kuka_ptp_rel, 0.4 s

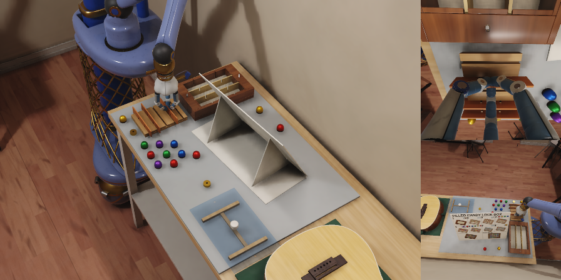R joints -48 47 -62 123 59 49 -21, 441 -10 57, 0 1 -100, 86 -52 -1, 0, tips 0 -7 145, 5 2 145, -9 6 146. Torso joints 532. Base. Camera 1757 -648 1441, -57 36 -73, 53 85 0

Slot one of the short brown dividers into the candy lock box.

PTP_REL {A1 -2.54, A2 -1.96, A3 -3.91, A4 -0.42, A5 -3.43, A6 2.69, A7 2.29}
GRIP(29.5)
SET_torso({t1 0.8})
